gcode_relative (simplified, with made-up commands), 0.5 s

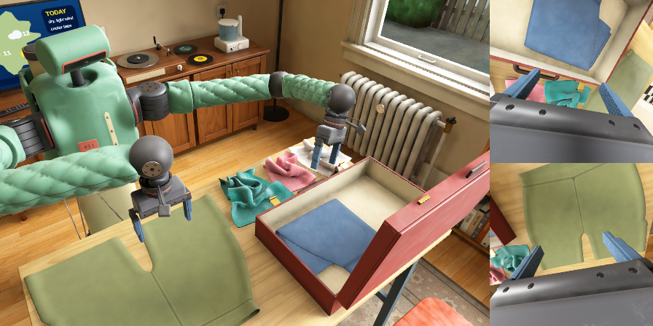R 738 6 282, 0 0 -100, 0 -100 0, 110. L 721 555 220, 20 -33 -92, 18 -91 37, 110. Base. Camera 1316 -160 939, -64 44 -63, 56 83 1

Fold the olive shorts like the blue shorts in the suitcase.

T2 G91 G1 X16.8 Y-34.5 Z25.8 A1.8 B-0.6 C-0.8 S110.0
